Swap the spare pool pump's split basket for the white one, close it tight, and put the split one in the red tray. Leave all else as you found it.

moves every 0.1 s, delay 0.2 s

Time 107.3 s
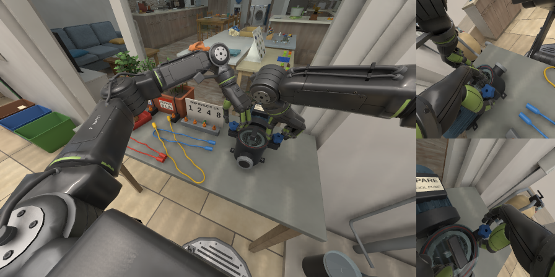C547 R562585338500600500595500532041t514519624i524575625m506575625r490541559l478540554e592521275 L524584353500600500417500555041t516481624i524425625m506425625r490460560l478459553e437550338 E524546

R501499498500455500500r500499504l500501503 L501498498500454499500r500500502l501501503
R501499499500457500500l500500502 L501498499500456499500r500500502l501500504
R501500499499457500500r500500502 L501499499499457500500r500500502l500500502e497480495
R500499498499458500500 L501499499499458500500r500500502l500500501
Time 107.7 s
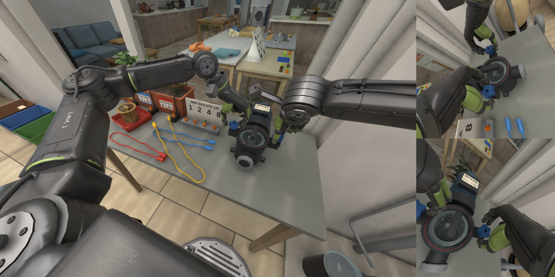C546 R562584338500600500550500587042t514518624i523575625m506575625r490540565l478540558e607524264 L524583353500600501401500485041t516481624i523425625m507425625r490460563l479461558e426541335 E524546

R501499498500459500500e520515482 L501499499500458500500r500500502e513477499
R501499499500460500500 L501499499500459500500
R500499499500460500500 L501498499500459500500
R500500499500460500500 L500499499500460500500e530485502
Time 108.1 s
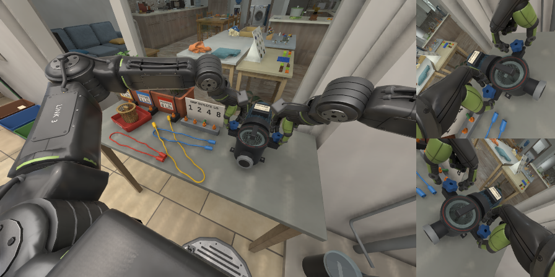C546 R562584338500600500489500599042t514518624i523575625m506575625r490540566l478539559e615530256 L524583353500600500429500430041t516481624i523425625m507425625r490460566l479461559e431532334 E524546

R500499499500460500500e504533507 L500499499500460500500
R500498499500458500500e499546516 L500499499500458500500
R501499499500454500500e491542522 L500499499499455500500
R501500499500450500500 L500500499499450500500
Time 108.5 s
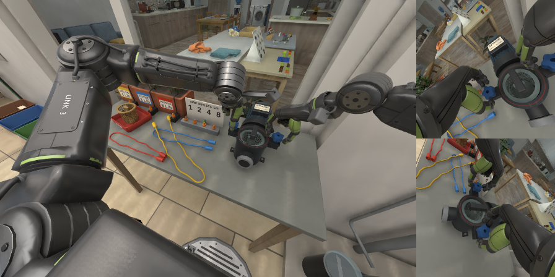C546 R562584338500600500429500570042t514518624i523575625m506575625r490540566l478539559e617545259 L524583353500600500490500400041t516481624i523425625m507425625r490460566l479461559e445526335 E524546

R500500499500448499500 L500501499499448500500e550487491
R500500499500450499500t501505500i500495500m500495500 L500500498499451500500t499495500i500505500m500506500e547479484
R499499499500467500500t501511500i500489500m500489500 L500497498500467500500t499489500i500511500m500512500
R499498499500487500500t501511500i500489500m501489500 L500498499500488500500t500489500i500511500m500511500e513493494
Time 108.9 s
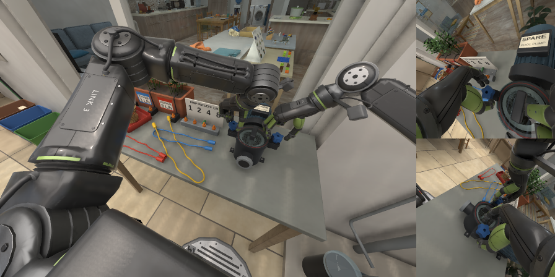C546 R562585337500600500401500510041t514519624i523575625m506575625r490540566l478539559e606552272 L524584353500600500554499416040t516481624i523425625m507425625r490460566l479461559e464519331 E524546

Rt501500500i500501500m500502500l501500500 L499499499t501500500i500498500m499500499
R500499499500505499500t501510497i499498498m500500498r500501498l501500499 L499499498500505500500t502489497i499500499m499504497r500500498l500499498e499494497
R500499499501525499500t502522493i499493497m500494496r500500497l501500497 L500500499500524500500t502478493i499506497m499509495r500500497l501500497e484493499
R499499498501544499500t502526492i499489497m500490496r500500497 L499499499500544500500t502475492i499511497m500512496l501500497
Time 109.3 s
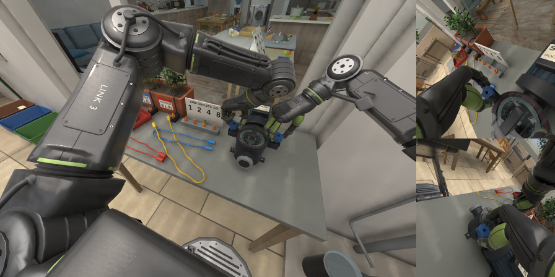C546 R562584337499600500400499491032t515522624i524569625m506569625r490540566l479539559e605552274 L524583353500600500569499427031t515477625i524431625m506430626r490460566l479461559e467516329 E524546

R498498498501551500500t503523493i499488497r500500497l501500497 L498498499501551500500t501474492i499512497m500514496r500500497l501500497
R497498499501552500500t504525492i498486496m499487496r500500497e523484469 L498498500501552499500m500515495r500500497
R497498500501549500500i498486496r500500497l500500498 L498498500500549499500r500500497l500500498
R497498500501546501500t505526492r500500497l500500498e507476485 L498498500500546499500t500474491r500500497l500500498
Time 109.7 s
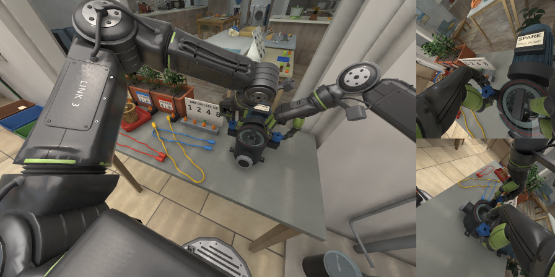C546 R562585338501600500414501551028t513526623i524568625m506569624r490540562l479539556e616549261 L524583353500600500513500401026t517474624i524433625m506431625r490460562l479461555e450516331 E524546

R498498500501544501500 L499498501501544499500
R498498500501544500500i498487497r500501497l500501498e495475500 L499498501501544499500t499474491r500499497l500499498
R498498500501544500500 L498498501501544499500
R498498501501543500500e485478513 L498498501501543499500
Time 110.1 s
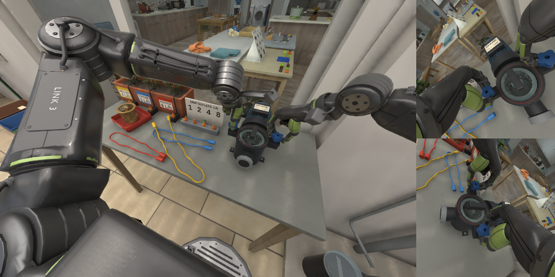C546 R562585338500600500466500594027t513525624i524568625m506568624r490540559l479540553e617539257 L524584353499600499447499415026t517474624i524433625m507431625r491460559l479461553e433523332 E524546

R498498501501541500500t506527491r500501499l500501499 L499498501500540499500t498474491m499513495r499499499l500499499
R498498501501541500500 L499498502500540499500
R498498501501541500500e473486525 L499498502500541499500e500535510
R498498501500542500500m500489496r500501499l500501499 L499498502500542499500r500498499l500499499e509545513
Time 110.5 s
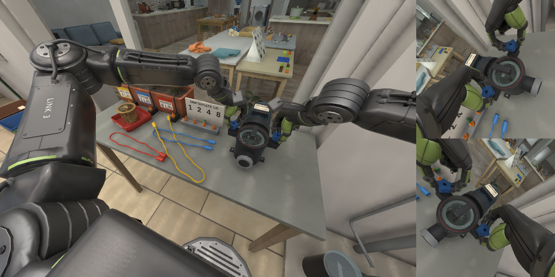C546 R562584338499600500528500596027t514525624i523568625m505568624r490541557l478541552e610531264 L524583353499600499407499462026t517474624i524433625m506431625r490459557l479459551e426532333 E524546

R498498502500545499500 L499498502500545499500e520542513
R499498502500550499500 L499499501500550499500
R499498501500554499500e457495529 L500499501500554499500
R499499501500555499500e451483522 L500499501500555499500t497475491m500514495
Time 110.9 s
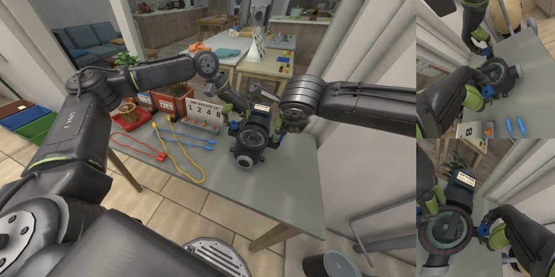C546 R562584338499600500587501550027t513525624i523568625m505568624r490542556l478542551e597528276 L524584353499600500407499537026t517474624i524433625m506431625r490457556l478458550e434548339 E524546

R499499501500540499500e460481513 L500498500500541499500
R499499501500519499500 L501498500499519500500
L501498500500505500500
hold
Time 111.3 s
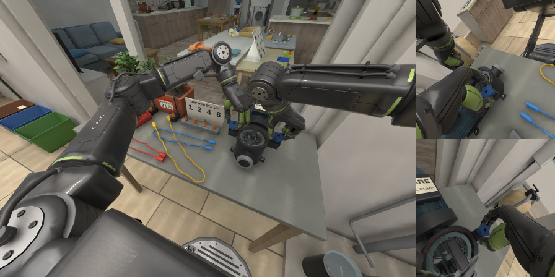C546 R562584338500600500600500496027t513526624i523568625m505568624r490542556l478542551e582522282 L524583353500600500441500581026t516473624i524433625m506431625r490457556l478458550e449549340 E524546

Rt507525492r499501500 Lt498476492m500514495
R499499501501500500500t503512497i499493498m500494498r500501500 Lt499488497i499505499m500507498
R499499501501501500500t499500500i500501500m500501500r500499500 L501498500500501500500t500501500i500499500m499500500
Rt500498500i500502500m500502500r500499500 Lt500502500i500498500m500498500
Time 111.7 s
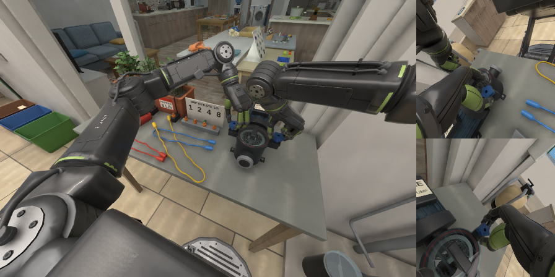C546 R562584338500600500600500494028t514526624i523568625m505568624r490543556l478542551e582522282 L524583353500600500442500582026t516473624i524433625m506431625r490457556l478458550e449550341 E524546

R500499500500499500500t500496500i500504500m500504500 L501499500500499500500t500504500i500496500m500496500
R500499500500484500500t501494500i500505500m500505500r500499502l501499502 L500499499500484500500t499506500i500494500m500495500r500502502l500501502
R500499499500463500500t502495500m501505500r500499503l500499503 L500499499500463500500i500494500r500501504l500501503
R500498497500451500500m501502500r500499507l501498506e533492477 L499498498500451500500m500499499r500503504l501502506e456495494
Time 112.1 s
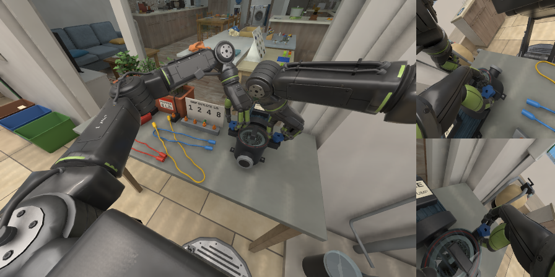C546 R562584338500600500600500497035t513522624i523572625m505572625r490542556l478542551e584522280 L525583353500600500440500580034t516477624i524429625m506427626r490457556l478458550e447550340 E524546

R500498497500449500500l500499503 L500498498500448500500i499500500r500501506l500501503
R501498497500450500500 L501497498500450499500m500501500r500500504e467482490
R501500498499454500500t500500501r500500502l500500502 L501499499499454499500i500501500r500500504l500500502
R501499499500457500500r500500502e531510475 L501499499499456500500
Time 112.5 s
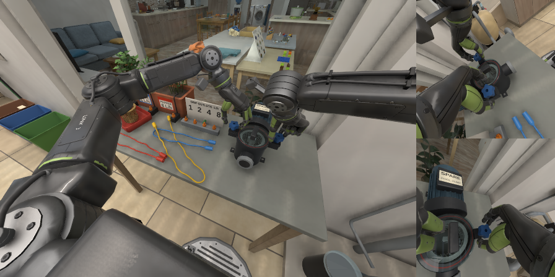C546 R562584338500600500577500564042t515518624i523575625m506575625r490540563l478540556e599521269 L524583353500600501402499520041t515481624i524424625m506425625r490460562l478460556e430545337 E524546

R501499499500458500500r500500502 L501499499499457500500r500500502
R501499499500458500500l500500501 L501498499500458499500l500500502
R500500499499459500500r500500501l500500501 L501499499500458500500r500500501e511478499
R501499499499460500500 L500499499500459500500l501500501
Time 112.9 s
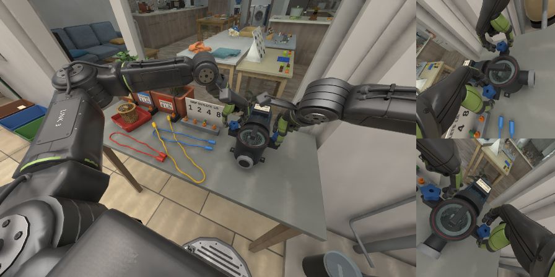C546 R562584338500600500513500599042t515518625i523575625m506575625r490540565l478540558e612526259 L524583353500600500414500449041t515481624i524425625m506425625r490460565l478460558e427538335 E524546

R501499498500460501500 L501499499500460500500l501501501
R500499499500460501500l501499501 L501499499499459500500e531483502
R500499500500459500500e505534506 L500499499500459500500
R500498499500458500500e499546516 L500499499500459500500
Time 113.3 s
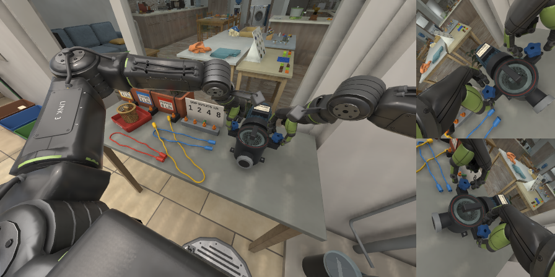C546 R562585338500600500461500592042t515518625i523575625m506575625r490540566l478540559e617535256 L524584353500600500452500412041t515481624i524425625m506425625r490460566l479461559e437530335 E524546

R501499499500455500500e491547523 L500499499499455500500
R501500499500450499500 L500499499499450500500
R500500499500447499500 L500500498499448501500e550488493
R499499499500448500500t500506500i500495500m500496501 L500500498499449501500t500496500i500504500m500505500e550477484
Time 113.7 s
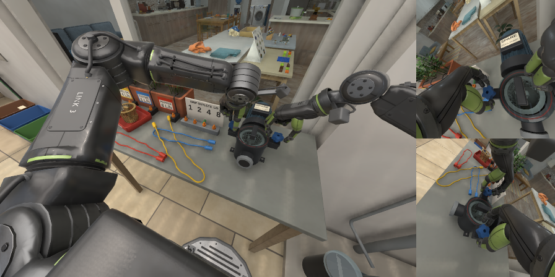C546 R562585338500600499413500550042t515518625i523575625m506575625r490540566l479539559e613552265 L524583353501600500515500401041t515481624i524425625m506425625r490460566l479461560e454525335 E524546

R499499499500466500500t500513500i500488500m500489501 L500498499500466500500t500489500i500511500m500512500e532482486
R499498499501485500500i500488500m500488500 L500498499501485500500t500489500i500511500
R499498499501497499500t501505498i500500499m500500499 L499499498500498500500t499500500i500499500m500501499
R500499499500504499500t502516495i499496498m500498497r500500497l500500498 L499499498500504500500t501491498i499501499m500505497r500500498l500500499
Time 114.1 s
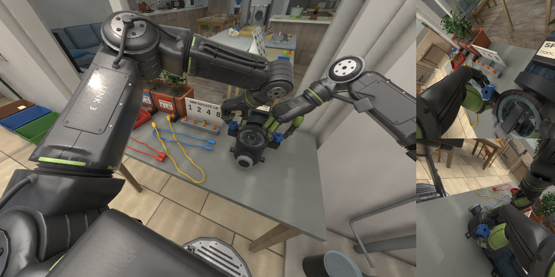C546 R562584337499600500400499491030t515524625i524569626m506569626r490540566l479539559e604552275 L524583353500600500569500428030t515476624i524432625m506431626r490460566l479461560e467518330 E524546

R500499499500522499500t503526490i498491496m500493495 L500499499500522500500t502480494i498507498m500510495r500500497l500500497
R499498499501542500500t503527491i498488497m499490496r500500497l501500497 L499499499500542500500t502474491i498511496m500513494l501500497e467496504
R498497498501551500500t503527491i498485496m499488496r500500497 L499498499500551499500i499510497r500500497l501499497
R497497499501551500500r500500497l501501498e522488472 L499498500500550499500t501480494m500513496r500500497
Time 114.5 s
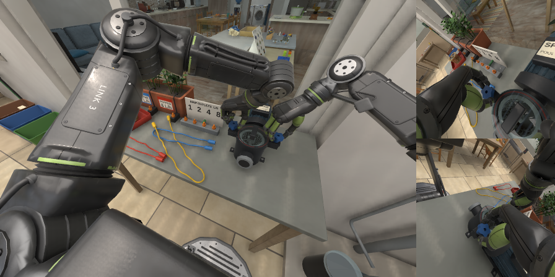C546 R562585337501600500401501513028t515527624i524569625m506569624r490540564l479539558e610552268 L524584353500600500552500414027t516475624i523432625m506431625r490460564l479461558e460517331 E524546

R497497500501548501500r500500497l500500498 L499498500501547499500t500480494i499510498r500500497l500500498e455508502
R498497500501545501500r500500497l500500498 L499497500501545499500t500482495i499508499m500512497r500500497l500500498
R498497500501544501500 L499498500500544500500t500481494i499508498l500500498
R498497501501544500500t505528490r500501497l500501498 L499498500500543500500t500480494r500499497l500499498e465516500
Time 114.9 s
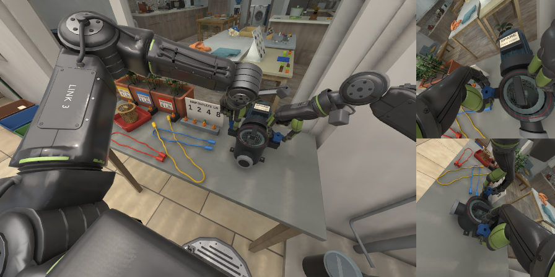C546 R562585337500600500435500576027t513526624i523568625m506568624r490540560l479539555e618546258 L524583353500600500480500402027t517475624i524433625m506431625r490460560l479460555e441521332 E524546

R498497501501544500500e492487509 L499498500500543499500t500477493i498509497m500512495l500499498
R498497501501543500500 L498498500500543499500t500474492i498511497m499514495
R499497501501542500500r499501499l500501499 L498498500501541499500t500472491m499515494r499499499l500499499
R499497501500541500500 L499498500500540499500
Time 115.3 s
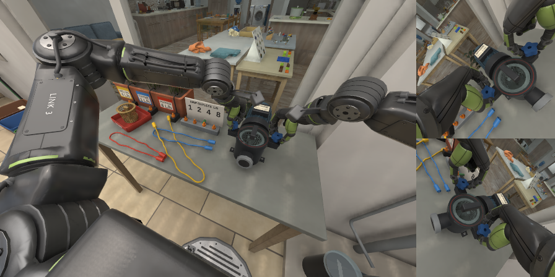C546 R562585337500600500495500600027t513526624i523568625m506568625r491541557l479540552e616541260 L524584353500600499424499435027t517475624i524433625m506432626r491459557l479459552e428528333 E524546

R499497502500542500500e475486526 L499498501500541500500i498512496r499499499l500499499e500530508
R499497502500541499500t506528490r500502499l500501499 L499498501500541500500r500499499e509540512
R499497502500543499500 L499498501500543500500e518537512
R499497501500548499500e462483527 L499498500499547500500t498474490r500499500
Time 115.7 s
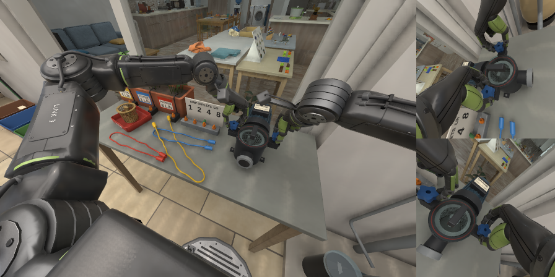C546 R562585338499600500560501580027t512526624i523568625m505568625r490542556l478542551e606536270 L524584353500600501400500498026t518474624i524432625m505432626r490458556l478458551e427542336 E524546

R500498501500551499500e454468523 L499498500499551500500
R500499501499554499500e448463519 L500498500499554500500t496474491i498514496
R500499500499546499500t508528490e456477515 L500498499500546500500
R500498500500525499500 L500498498500525500500
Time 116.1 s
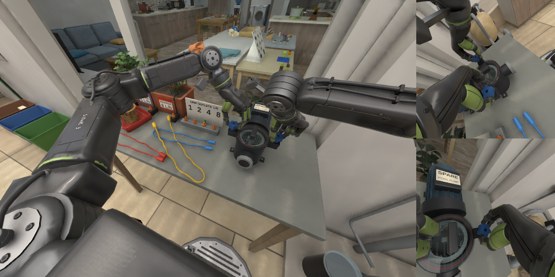C546 R562585338499600500596501527027t512526624i523568625m505568625r490543556l478542551e588525280 L524584353500600500419500559026t518473624i524431625m505432626r490457556l478458551e443549340 E524546

R500498500500508499500
L500498499499501501500
hold
hold
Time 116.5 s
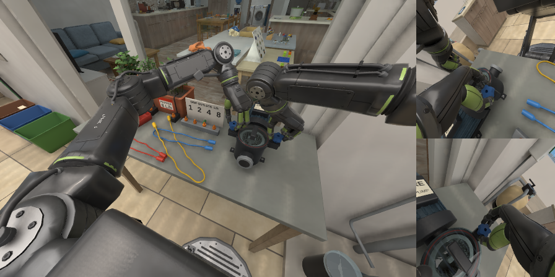C546 R562585338500600500600500495027t513527624i523569625m505569625r490543556l478542551e583523282 L524584353501600500442500581026t517473624i524432625m505431626r490457556l478458551e449549340 E524546

R500498500500501500500t505517496i499491498m500493498 L500498499500501501500t498485496i499508498m501510497
R500498500500502500500t501503500i500498500m500499500 L500498499500502501500t500497500i500501500m500502500
Rt500498500i500502500m500502500 Lt500502500i500498500m500498500
R500499500499496500500t500497500i500504500m500504500 L500498499500496501500t499503500i500497500m499497500
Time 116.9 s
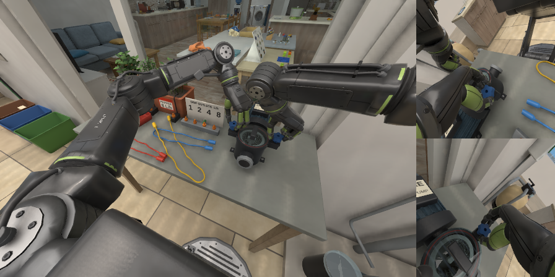C546 R562585338500600501600500494029t512526624i524569625m505569625r490543556l478542551e583523282 L524584353501600500443500582028t517474624i524431625m505431626r490457556l478458551e449549340 E524546

R500499500499477500500t501493500i500506500m500506500r500499501l500499501 L500498498499477501500t499507500i500494500m500495499r500501501l500501501
R500499499500458500500t502493500m501506500r500499502e526492482 L500499498499458500500t499506500i499494500m501495499r500502504
R500498497500450500500t502496500i500502500m501503500r500498506l501498505 L499499497500449500500t499504500i499495500m501497499l501502505
R500497496500449499500m501499500r500499504l501499503 L500498497500449500500i500501500m501500500r500501507l501501503
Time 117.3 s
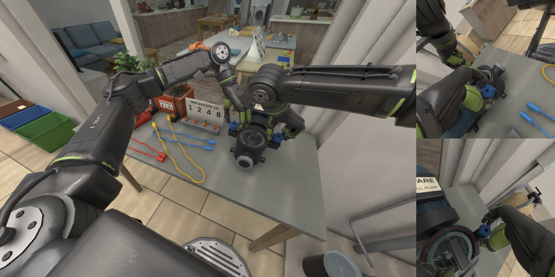C547 R562585338499600500596500527041t513519624i524575626m506576625r490542557l478541552e589521277 L524584353500600500419500559040t516480624i524424625m505425626r490459558l478459552e440549339 E524546

R501498498500452500500m500498500r500499507l501499505e534503474 L501498497499452500500l501501506
R501499499500456500500t501502500i500498500m500499500r500499505l500499504 L502499498499456500500t499498500i500501500r500500504
R501499499500468500500t501512500i500488500m500488500l500499504 L501499499500468499500t499488500i500512500m500512500r500500503l500501504e491486495
R501499499500485500500i500488500 L501499499500484499500i500512500m500512500
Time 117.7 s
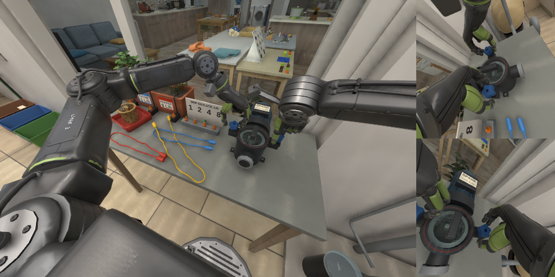C546 R562584338500600500554500584042t514519624i524575626m506575625r490540565l479539557e604522266 L524583353500600500400500490041t515481624i524425625m506425625r490460565l479461558e427544336 E524546

Rt500502500i500499500m500498500 Lt500499500i500503500m500502500
R500500499500501500500t500512497i499497498m500498498r500500499l501500499 L499500499500501500500t502488496i499502498m500503497r500500499l500500499
R500500499500512500500t502528490i498489496m499491495r500500497l501500497 L499500499500511501500t503472490i498510496m500510494r500500497l501500497
R500500499500527500500t504539483i498482493m499483492 L500499499500525501500t505461483i497518494m499518492
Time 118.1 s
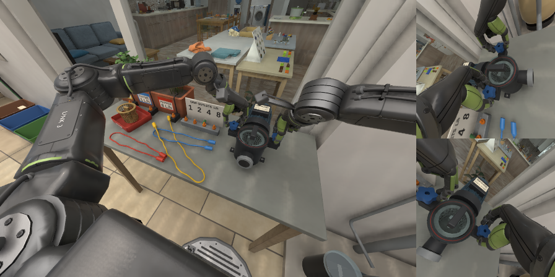C546 R562585338500600500544500590029t515524624i524568625m506569625r490540565l479539559e607523264 L524584353500600500402500479029t515475624i524430625m506431625r490460566l478461559e426542335 E524546

R501499500500536500500r500500497l501500497e473492521 L500498499500534500500t503464484i498519494r500500497l501499497
R501499500500539500500t505538483i497479493m499479492r500500497 L500498499500537499500t503462483i498522493m500520492r500500497
R502499500501539500500i497480494l501501498 L501498498500537500500t502463484r500500497l501499498
R502499499501540500500t508539483i497481494r500500497l500500498e471501521 L501498497500537500500r500500497l500500498e528505507
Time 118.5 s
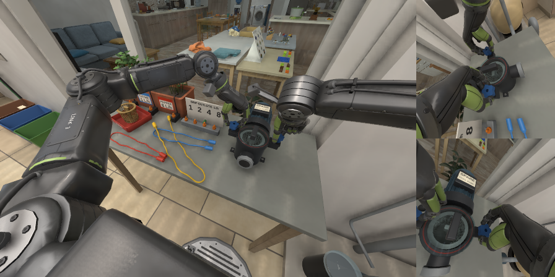C546 R562585338500600500579500561026t513527624i524566624m506569625r490540562l479539555e597521272 L524584353500600500402501522026t517472623i524430625m505432625r490460562l479460556e431547337 E524546

R502499498500540500500l500500498 L500498497501537500500
R501499497500539500500t511540482r500501497l500500498 L499498497501537500500t500462483r500499497l500500498
R501499497500529500500 L499498496500528500500
R500499496499513500500 L498498496500513501500
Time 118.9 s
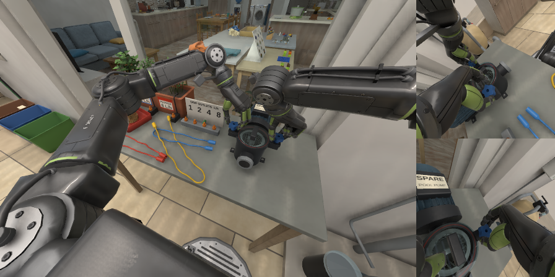C547 R562585338500600501600500501025t508527623i524564625m506569625r490540558l479539553e585523279 L525584353501600500431501573026t521473624i524430625m506433625r490459558l479460553e443549339 E524546

Rt515540482i497484494m499479491r499501499l500501499 Lt496462483m500517493r500499498l500499499
R500499495500501500500
Rt517540482m499478490r500501499l500501499 Lt495462483l500499499
Rt516538484m498479491r500501499 Lt499465484i497521493m500516493r499499499
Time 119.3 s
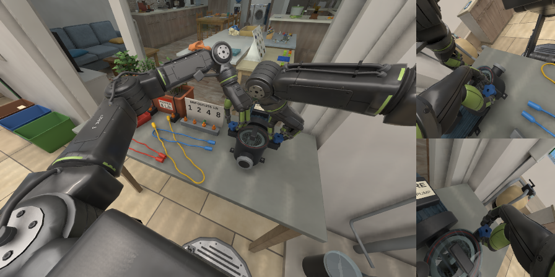C547 R561585338500600500600500495025t508527623i524564625m507569625r490541557l479540552e582523281 L524584352501600499435501576025t519473624i524430625m506434625r490458557l479459552e446549339 E524546

R500499496500499500500t508520495i499492498m499490497 L497498496500500501500t498482494i499510497m500508497r500499500
R500499496500496500500t499500500i500501500m499500500r500499500 L497498496500497501500t501500500i501500500m500499500r500500501
R500499496499494500500t498498500i500502500m500502500l500500501 L497498496501494501500t501502500i501498500m500498500r500501500
R500500497499493501500t499497500i499504500m500504500e502498498 L498499497501493500500t502504500i500496500m500496500
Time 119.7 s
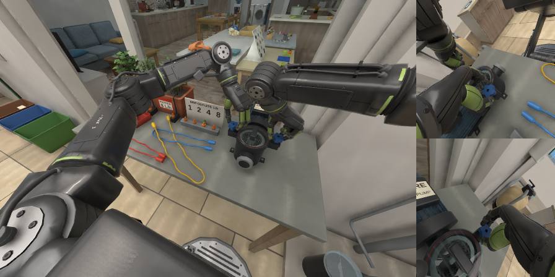C547 R562584337501600501600499498027t509525624i525565625m507570625r490542556l478541551e583523280 L524583352501600499434501575027t517474624i524430625m505433625r490458557l478459551e446549339 E524546

R500500498500494501500t501490500i499509500m500510500r500499502l501499502 L499499498500494500500t501509500i500491500m501492500r500500502l500501501
R500499498500496500500t504491500i499510500r500499505l501499504 L500499499500496501500t499509500i500494500m501491500r500502503l500501503
R501494499500497500500t505495500i499509500m500502500l500499503 L501494500t497505500i500499500m501495500r500501506
R501486500t504500500i500503500r500500503 L501485500i500501500r500501504l501501506e502489499
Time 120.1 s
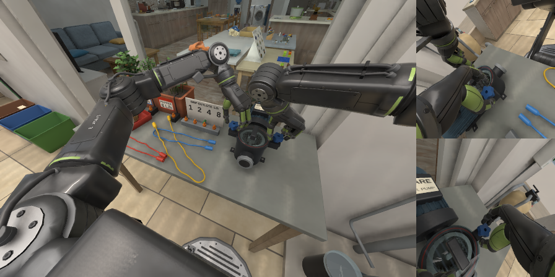C546 R562584338500600500600500506047t511516624i523576625m507580626r490540560l479540554e585522280 L524583353500600499428500569046t517484624i524422625m506423625r490460559l478460553e444549340 E524546

R502476498500496500500t502490500i500511500m500509500r500500502l500500503 L499475499500493500500t498512500i500489500m500489500l501501504
R503468494500490500500t501488500i500511500m500511500r500500502 L495468498500482500500m500488500r500500502l500501504
R509466485500484500500i500509500r500500502l500500503e518478476 L484467498501472500500r500500502l500500502
R518469474500480500500t501496500r500500502e527472463 L470471498501464500500r500500502
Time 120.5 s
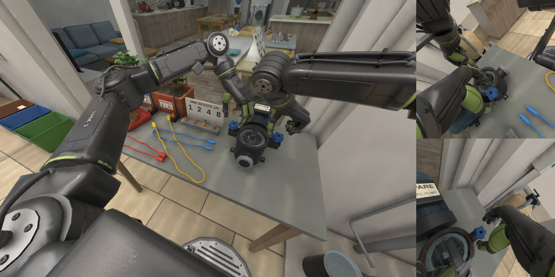C547 R563573336500600500599500517066t514506624i523588625m507587626r490540563l478539558e586517276 L522572352500600500416500555066t515494624i524412625m506412625r490460563l479461558e440544339 E524546

R524474467500478500500r500500502e535478455 L460476498500461500500r500500502
R526478464500478500500r500500502l501500501e540489452 L456480498499461500500
R526481464499479500500 L456482498499462500500
R525482466499481500500 L458483498499464500500
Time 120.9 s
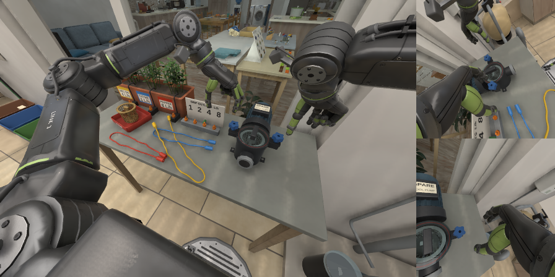C546 R573563322500600500588500548070t515504624i523589625m507589626r490540566l479539559e601508258 L505562353500600500400500500070t515496624i524411625m506411625r490460566l479461559e417539331 E524546

R522484471500484499500 L464486499500469500500
R515488479500488499500 L474490499500477500500
R509494488499493500500 L485494499499487501500
R504498495 L495497500499495501500
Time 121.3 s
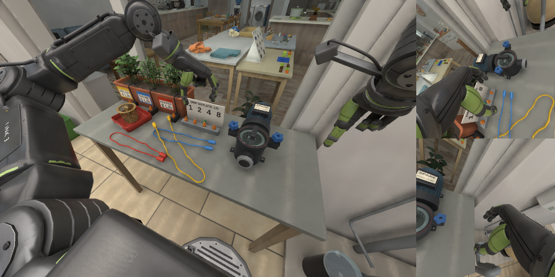C546 R580557312500600501575499566070t515504624i523589625m507589626r490540566l479539559e614511241 L491558353501600501408501461070t515496624i524411625m506411625r490460566l479461559e402538322 E524546

R501499499
hold
hold
hold
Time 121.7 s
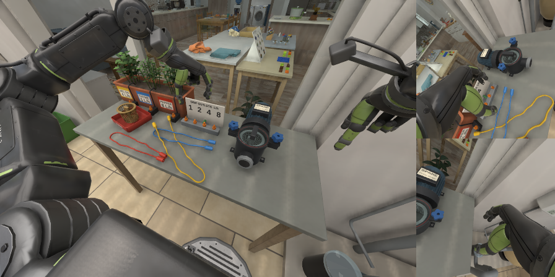C546 R581557311500600500574500567070t515504624i523589625m507589626r490540566l479539559e615512239 L490557353500600500410500457070t515496624i524411625m506411625r490460566l479461559e402538321 E524546

hold
R501499498 L501498497
hold
hold
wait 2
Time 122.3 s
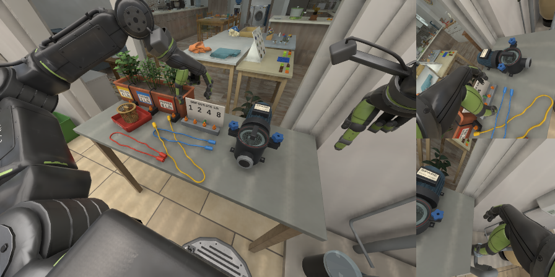C546 R581557311500600500574500567070t515504624i523589625m507589626r490540566l479539559e615512239 L490557353500600500410500457070t515496624i524411625m506411625r490460566l479461559e402538321 E524546

hold
hold
hold
hold
